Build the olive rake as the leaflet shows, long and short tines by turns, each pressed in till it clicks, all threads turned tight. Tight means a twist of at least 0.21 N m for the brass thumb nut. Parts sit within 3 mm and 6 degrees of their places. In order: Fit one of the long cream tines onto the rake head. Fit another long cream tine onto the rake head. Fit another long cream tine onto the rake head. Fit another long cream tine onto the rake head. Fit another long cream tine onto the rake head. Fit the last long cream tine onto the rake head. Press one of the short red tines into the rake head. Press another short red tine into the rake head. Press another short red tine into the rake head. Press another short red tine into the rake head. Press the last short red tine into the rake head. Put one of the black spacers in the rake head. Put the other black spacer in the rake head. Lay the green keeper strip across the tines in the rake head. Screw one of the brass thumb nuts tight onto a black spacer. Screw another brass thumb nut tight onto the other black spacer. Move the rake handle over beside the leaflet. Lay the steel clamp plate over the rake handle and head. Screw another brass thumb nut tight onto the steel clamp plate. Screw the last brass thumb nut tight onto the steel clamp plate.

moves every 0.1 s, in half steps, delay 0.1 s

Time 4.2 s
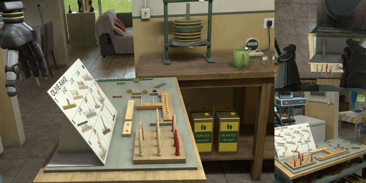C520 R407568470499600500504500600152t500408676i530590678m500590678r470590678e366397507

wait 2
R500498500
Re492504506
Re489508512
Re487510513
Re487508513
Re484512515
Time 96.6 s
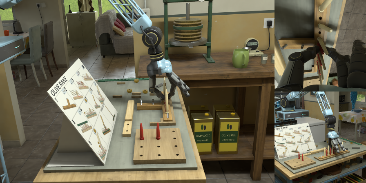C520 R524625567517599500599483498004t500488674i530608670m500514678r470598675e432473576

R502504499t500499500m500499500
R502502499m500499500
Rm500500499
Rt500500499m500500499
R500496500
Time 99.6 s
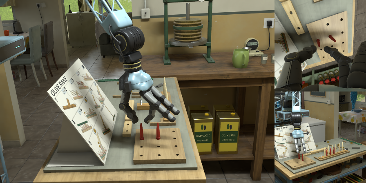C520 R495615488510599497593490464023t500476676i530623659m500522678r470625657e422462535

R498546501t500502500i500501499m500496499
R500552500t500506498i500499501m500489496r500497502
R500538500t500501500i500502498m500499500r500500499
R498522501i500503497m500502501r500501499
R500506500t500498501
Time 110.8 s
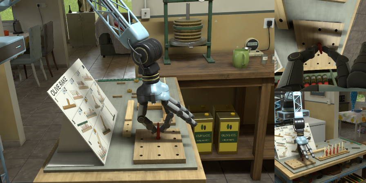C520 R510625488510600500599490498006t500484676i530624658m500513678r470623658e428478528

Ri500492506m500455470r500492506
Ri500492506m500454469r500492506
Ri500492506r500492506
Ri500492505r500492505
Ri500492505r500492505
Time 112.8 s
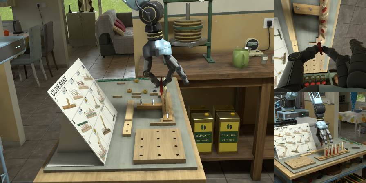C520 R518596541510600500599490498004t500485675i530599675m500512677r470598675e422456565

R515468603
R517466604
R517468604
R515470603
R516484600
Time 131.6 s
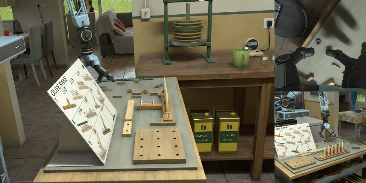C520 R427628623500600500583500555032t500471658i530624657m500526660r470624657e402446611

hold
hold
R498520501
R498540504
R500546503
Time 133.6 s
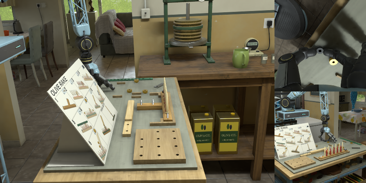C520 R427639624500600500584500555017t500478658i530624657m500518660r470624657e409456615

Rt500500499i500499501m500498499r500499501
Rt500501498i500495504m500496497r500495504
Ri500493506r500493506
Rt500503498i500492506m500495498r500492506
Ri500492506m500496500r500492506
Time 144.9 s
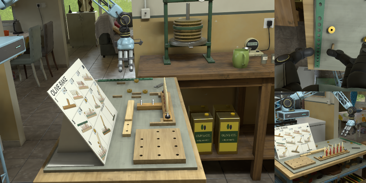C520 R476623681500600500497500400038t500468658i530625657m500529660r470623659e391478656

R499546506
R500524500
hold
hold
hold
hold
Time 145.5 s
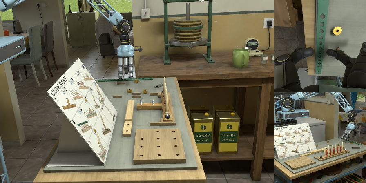C520 R476629682500600500497500400038t500468658i530625657m500529660r470623659e393482657

hold
R500498497
hold
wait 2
R499522498
R499544498
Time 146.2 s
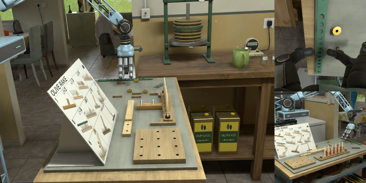C520 R476629681500600500497500400038t500468658i530625657m500529660r470623659e394483657

R499550498
R500540500
R500528500
R500520500
R500510500
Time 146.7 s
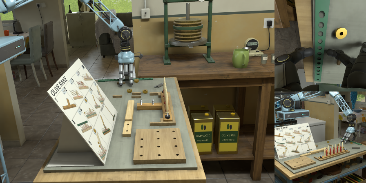C520 R476640681500600500497500400038t500468658i530625657m500529660r470623659e396490657

hold
Rt500504500m500499501r500502498
Rt500507500m500496501
hold
R498502501m500495501
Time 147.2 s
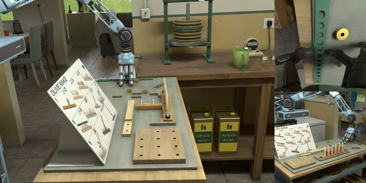C520 R476641681500600500497500400033t500472658i530625657m500528660r470622659e396490658

R498504501500500500500t500498500m500495500
Rm500495500
Rm500495500
R498502501m500495500
Rm500495500
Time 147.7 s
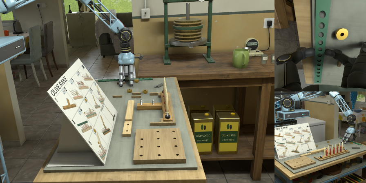C520 R476641681500600500497500400028t500472658i530625657m500522660r470622659e396490658

Rm500499500
Rt500503499i500498501m500498499r500502498
Rt500504499i500493506m500496498r500498502
Ri500493506r500494505
R498498501t500503499i500492506r500492506
R498494501t500503499i500492506m500496499r500491507
R498494501i500492506
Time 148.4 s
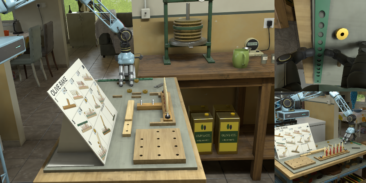C520 R476640681500600499497499400023t500474657i530618663m500520659r470617663e396490658

R501496502t500503499i500492505m500496499r500496503
R501498502i500492505r500497502
R500498500t500504499i500492505
Ri500492505m500495499
Ri500492505m500495498
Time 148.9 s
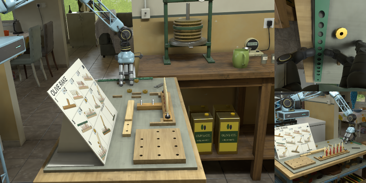C520 R476639681500600499497499400022t500474658i530609668m500520660r470611668e395489658

Rt500505498m500492497r500501499
Rt500507497i500498502m500489495r500504497
Rt500508496i500501500m500488494r500505496
Ri500502499m500487494r500506496
Rt500509496m500486493
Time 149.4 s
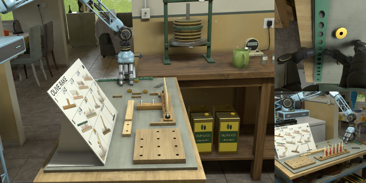C520 R476639681500600499497499400022t500475658i530609669m500520660r470611668e395489658

Rt500510496r500505496
Rt500510495m500485492
R502492499
R500484500t500511494i500499500m500483491r500503498
R500472500
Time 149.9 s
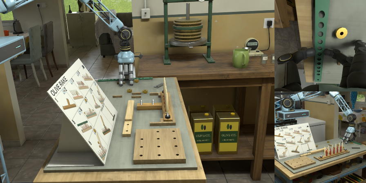C520 R476638681500600499497499400022t500475659i530610668m500520660r470613667e395488658

R500462500
R500464500t500513493i500499501m500481490r500501499e487478500
R499472498
R499484498i500498502m500480489
hold
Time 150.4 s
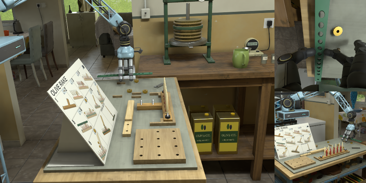C520 R476630681500600500497500400022t500475659i530609669m500520660r470612667e393483657

Rt500514492i500497501m500478488r500502498
hold
Rt500515492i500498501m500477487
hold
R500486500t500516491i500498501m500476486r500504497
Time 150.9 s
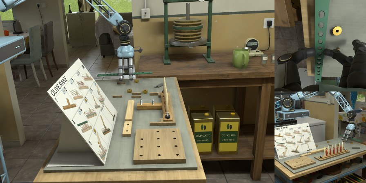C520 R476630681500600500497500400022t500475659i530605671m500520661r470608670e393483657

R502464499
R504444486500496500500t500517490i500497501m500475485
R514436466500492500500
R525448442500482500500t500518489i500498501m500474483r500504497
R534468421498468501500
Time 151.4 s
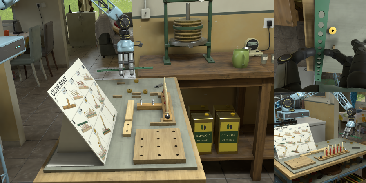C520 R478619677501600500502500400022t500475659i530602672m500520661r470608670e393473652

R539482410500460503500t500519488i500498501m500472482r500503498
R542486405500460503500
R544486404500462500500t500520488i500498502m500471481r500503498
R541486404500462500500
R541488404498462501500t500521487i500497502m500470480r500501499
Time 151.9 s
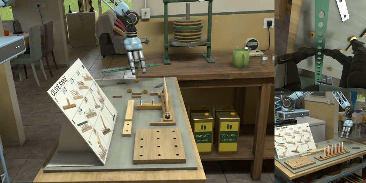C520 R489614652499600500537500407021t500475659i530600674m500520660r470608670e405467635

R544486404498462501500
R542488405500464500500t500522486m500469479
R542488405500464500500i500498501e534494440
R541488404500462500500i500498501m500468478r500503498
R542486405498462501500
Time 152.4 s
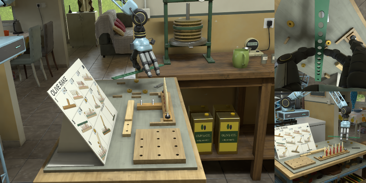C520 R501611627499600499568500426021t500475659i530597675m500520660r470605672e415465617

R541486404498464501500
R541486404500464500500
R542486405500462500500
R542488405497462500500
R540488406497462500500
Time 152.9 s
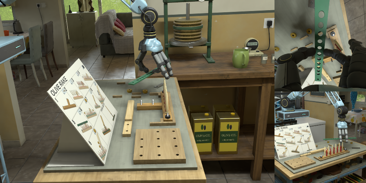C520 R512608601498600499589501455021t500475659i530596676m500519660r470605672e423466599

R540488406500462500500
R540486406500464500500
R537488409500466500500
R531490427499472498500
R522492447499480498500
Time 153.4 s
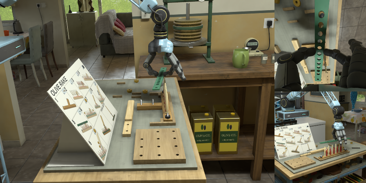C520 R523605576499600498599501488021t500475659i530596676m500519660r470605672e429469582

R513494469499488498500
hold
R502498499500498500500
hold
hold
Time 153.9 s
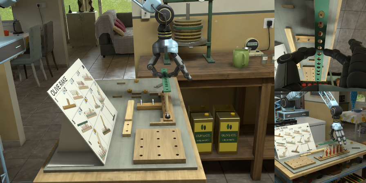C520 R525604571499600498600501497021t500475659i530596676m500519660r470605672e430469579

R500512500502500506500t500523485i500498500m500468479
R501526502503500510500
R502540499502500509500
R502542499
R499542498
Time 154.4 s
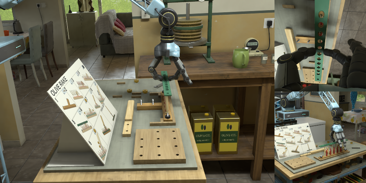C520 R526610571494600499600506497021t500475659i530594676m500519661r470605672e434477577

R500544500
R500544500
R500538500
R498530501
R500522500
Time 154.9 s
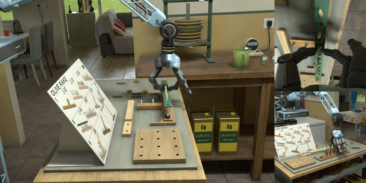C520 R526622570494600499600506497021t500475659i530594676m500519661r470605672e437484577

R500520500
R500520500
R500518500
R500516500
R500516500501500504500
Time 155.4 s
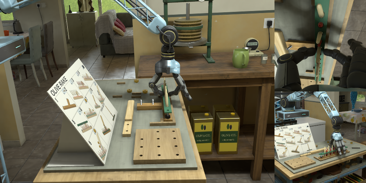C520 R526627571494600499600506497021t500475659i530594676m500519661r470605672e438487577

R500516500500500510500
R503516500500500513500
R503512500500500513500
R502506499500500510500
R502502499
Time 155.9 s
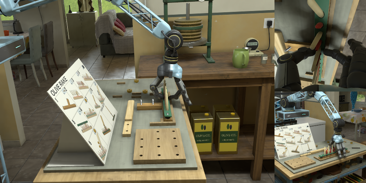C520 R526631571484599499599515497021t500475660i530594676m500519661r470605672e441497576

hold
hold
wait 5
R500500500t500515491m500480489r500501499
Rt500503499m500496499r500501500
Rt500499500m500500501
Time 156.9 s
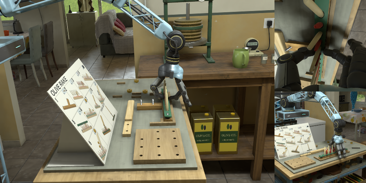C520 R526631571484599499599516497021t500475660i530594676m500519661r470604673e441497576

Rm500501500r500502499
Rt500499500m500502500
Rt500498500r500499501
Rt500497499i500514493m500505499r500509494
Rt500495499i500517491m500508500
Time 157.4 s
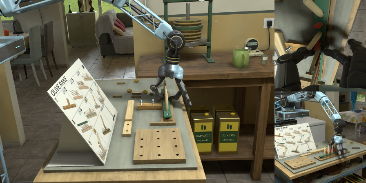C520 R526631571484599499599516497025t500473660i530596675m500521661r470607671e441498576

Rt500497499i500521488m500507500r500515489
Rt500498499i500515490m500504500r500511491
Rt500500499i500512491
Ri500510493r500506495
hold
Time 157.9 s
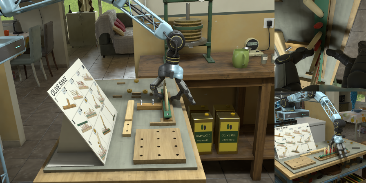C520 R526631571484599499599516497034t500470658i530620660m500527660r470622659e441498576

Ri500504497
Rr500501499
hold
R500498500
hold
R500496500
R500492500
R500486500
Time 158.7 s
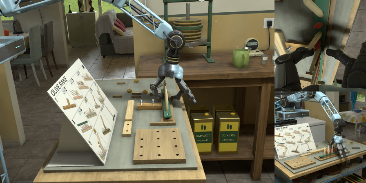C520 R526631571484599499599516497034t500470658i530624657m500527660r470625657e441497576

R499478498
R499468498
R500460500e491474507
R500458500
R498464501
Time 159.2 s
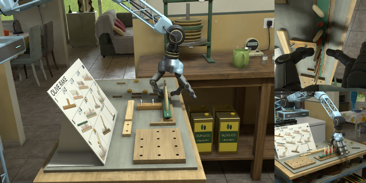C520 R526623571484599499599516496034t500470658i530624657m500527660r470625657e439491577

R499476498
R500488500
R500496500
hold
hold
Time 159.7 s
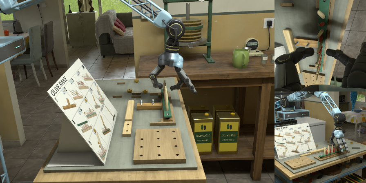C520 R526619571484599499599516497034t500470658i530624657m500527660r470625657e439489577

Rt500499502m500502501
Rt500489511m500512510
Rt500467520m500534519
Rt500451518m500552517
Rt500450509m500546509
Rt500465500m500529500
Rt500480497m500515498
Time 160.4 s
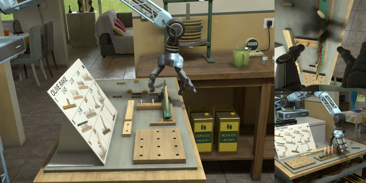C520 R526619571484599499599516497136t500421679i530624657m500580680r470625657e439489577

hold
hold
R500486500t500502500m500497500
R498472501t500506500m500493500
R495462504t500509500m500490500
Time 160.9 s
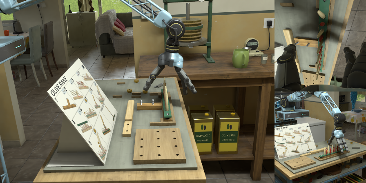C520 R526617571484599499599516497152t500409677i530624657m500588679r470625657e438487577

R493462508t500510499m500490499
R490458513t500510499m500490499
R483456521t500508499m500490499
R477462529502498499500t500507500m500490500
R472472535500496497500t500506500m500489500
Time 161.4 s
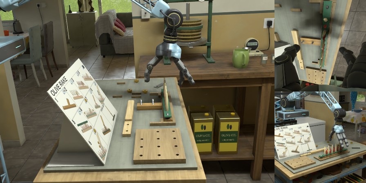C520 R523606574484599499599516497125t500423676i530624657m500572678r470625657e434477579

R466484540499496496500t500507500m500489500
R462490546501494494500t500507500m500488500
R462496546502494496500t500508499m500488500
R462502546500496497500t500508499m500488500
R463504547500496497500t500509500m500488500
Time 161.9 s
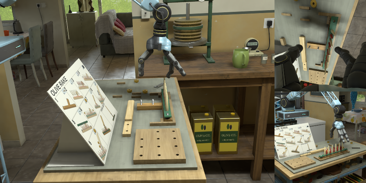C520 R513603586489599499599511502099t500433676i530624657m500555678r470625657e426465586

R462504548500496497500t500509500m500488500
R461504547500496497500t500509500m500488500
R461506547500496497500t500510500m500488500
R463504547501494494500t500510500m500488500
R462504546t500510500m500495500
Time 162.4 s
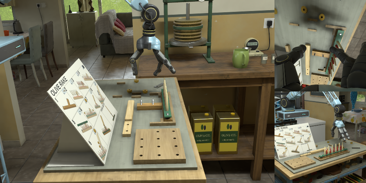C520 R503604599492600499600508506070t500445676i530624657m500538678r470625657e420458593

R462504546500496497500t500510500m500495500
R462506546500496497500t500511500m500496500
R461506547502494496500t500512500
R462506546502494496500t500512500m500498500
R462506546500496497500t500503499m500495499
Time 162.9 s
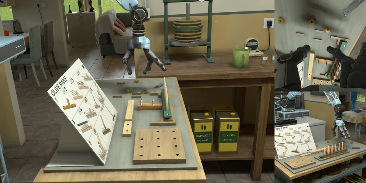C520 R493606611496600500599504510048t500459676i530624657m500530678r470625657e414453599

R464512544500496497500t500512497i500496504m500480494r500496503
R468518541502496496500t500502500i500501500m500501500r500499500
R472524532500496497500t500504500m500505501r500501499
R477530529500496497500t500501501
R480536523
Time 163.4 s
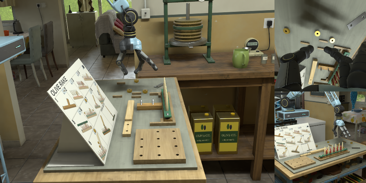C520 R484610622499600500599501514037t500467675i530624658m500527677r470624657e412453605

R485540517
R489542512
R493538508
R497532502
R500526500
